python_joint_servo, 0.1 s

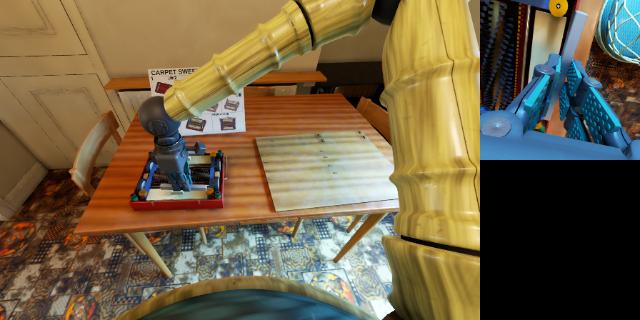R joints 126 15 63 120 -65 -61 10, 530 103 906, 0 0 -100, -98 18 0, 11. Torso joints 523. Base. Head -8 44. Camera 131 -12 1375, 71 -11 -70, -15 -99 0
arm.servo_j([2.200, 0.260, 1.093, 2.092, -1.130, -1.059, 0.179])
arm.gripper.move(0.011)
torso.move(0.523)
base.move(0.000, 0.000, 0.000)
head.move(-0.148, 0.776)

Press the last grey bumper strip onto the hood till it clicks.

arm.servo_j([2.168, 0.204, 1.105, 2.062, -1.150, -1.040, 0.162])
arm.gripper.move(0.000)
